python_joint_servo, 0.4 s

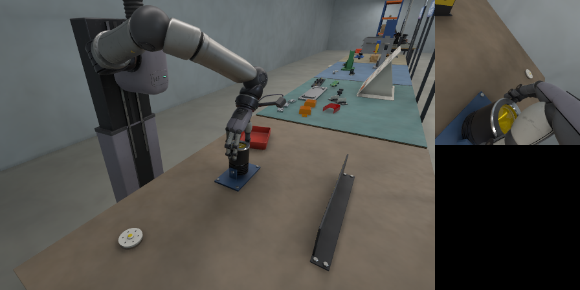R joints 109 19 51 85 96 94 -26, 511 -132 90, 0 1 -100, -12 -99 -1, 72, tips 13 -3 104, 20 81 106, 6 81 105, -9 34 55. Torso joints 755. Base. Camera 734 -656 396, -44 77 -46, 88 48 -2
arm.servo_j([1.899, 0.337, 0.895, 1.487, 1.676, 1.640, -0.446])
arm.gripper.move(0.072)
arm.move_thumb(0.013, -0.003, 0.104)
arm.move_index(0.020, 0.081, 0.106)
arm.move_middle(0.006, 0.081, 0.105)
arm.move_ring(-0.009, 0.034, 0.055)
torso.move(0.755)
base.move(0.000, 0.000, 0.000)

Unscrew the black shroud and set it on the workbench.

arm.servo_j([1.741, 0.271, 0.967, 1.001, 2.121, 1.847, 0.133])
arm.gripper.move(0.071)
arm.move_thumb(0.013, -0.004, 0.104)
arm.move_index(0.020, 0.082, 0.106)
arm.move_middle(0.006, 0.082, 0.105)
